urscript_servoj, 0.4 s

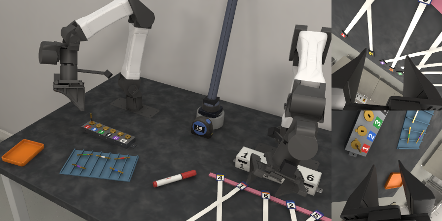R joints -31 -14 125 54 63 16, 297 -340 105, 43 27 -86, 57 66 49, 44. L joints -14 -2 111 55 72 9, 352 314 111, 34 -23 -91, -30 89 -34, 75. Camera 1073 480 749, -73 -46 -51, -53 85 0
servoj([-0.5411, -0.2381, 2.1800, 0.9370, 1.0996, 0.2743]) # right
rq_move(104) # right
servoj([-0.2515, -0.0426, 1.9373, 0.9518, 1.2601, 0.1654]) # left
rq_move(0) # left

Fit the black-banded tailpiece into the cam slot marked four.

servoj([-0.4524, -0.3519, 2.2055, 0.9409, 1.1684, -0.1372]) # right
rq_move(141) # right
